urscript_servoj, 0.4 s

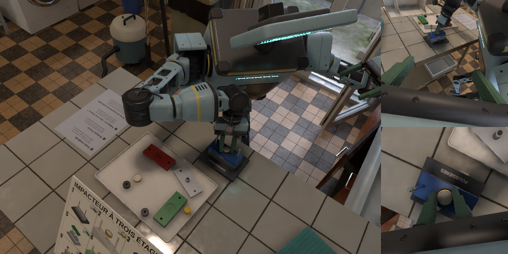R joints 129 42 -88 137 -95 95 105, 393 -156 85, 30 -6 -95, -18 -98 0, 29. L joints 61 64 19 123 -40 92 -25, 316 283 286, 5 -89 -45, -100 -4 -3, 110. Torso joints 389. Base. Camera 949 -439 950, -60 15 -78, 16 98 6
servoj([2.2568, 0.7330, -1.5272, 2.3936, -1.6505, 1.6667, 1.8306]) # right
rq_move(189) # right
servoj([1.0561, 1.1169, 0.3385, 2.1417, -0.7005, 1.6006, -0.4385]) # left
rq_move(0) # left
set_torso([0.389])
set_base([0.000, 0.000, 0.0000])

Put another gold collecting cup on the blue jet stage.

servoj([2.2474, 0.7338, -1.5340, 2.3978, -1.6665, 1.6629, 1.8332]) # right
rq_move(202) # right
set_base([0.000, 0.000, -0.0003])
